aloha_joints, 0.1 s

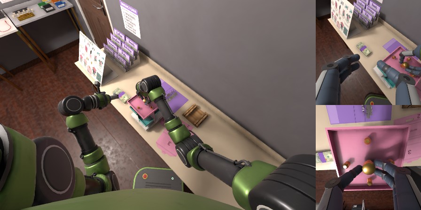R joints -34 22 86 11 -70 163, 551 121 237, 0 0 -100, -64 -77 0, 24, tips 0 -22 145, 12 21 147, -12 19 146. L joints 28 -8 134 54 -97 71, 495 300 358, 70 6 -71, 9 -100 0, 39, tips 0 29 146, 12 -28 147, -12 -28 147. Torso joints 762. Base. Camera 100 7 971, 50 3 -87, 7 -100 0
[0.494, -0.143, 2.341, 0.946, -1.692, 1.246, 0.31, 0.000, 0.029, 0.146, 0.012, -0.028, 0.147, -0.012, -0.028, 0.147, -0.595, 0.380, 1.510, 0.191, -1.216, 2.851, 0.19, 0.000, -0.022, 0.145, 0.012, 0.021, 0.147, -0.012, 0.019, 0.146, 0.762, 0.000, 0.000, 0.000]

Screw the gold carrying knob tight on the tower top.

[0.493, -0.143, 2.340, 0.946, -1.692, 1.246, 0.31, 0.000, 0.028, 0.146, 0.012, -0.027, 0.146, -0.012, -0.027, 0.147, -0.535, 0.437, 1.423, 0.531, -1.401, 2.278, 0.23, 0.000, -0.025, 0.145, 0.012, 0.023, 0.147, -0.012, 0.021, 0.146, 0.762, 0.000, 0.000, 0.000]
